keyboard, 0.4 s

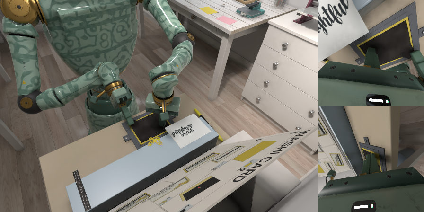R -108 591 477, 44 57 -70, -30 82 48, 0. L 13 592 474, 0 100 0, -98 0 19, 0. Base. Camera 616, 0 73 69, 100 0 0

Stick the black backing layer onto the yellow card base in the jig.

R> x1 L> d2 f8 s3 e1
